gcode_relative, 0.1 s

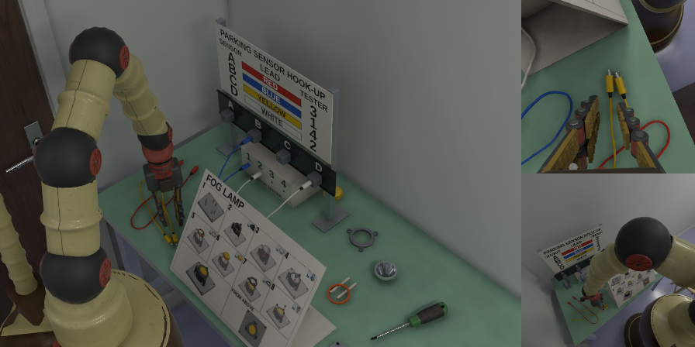R 406 297 53, -4 -9 -100, -92 39 0, 26. Camera -228 -933 1496, 44 57 -69, 77 -64 -4

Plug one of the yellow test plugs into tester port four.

G91 G1 X0.8 Y0.2 Z-4.3 A-0.1 B0.1 C0.2 S26.3
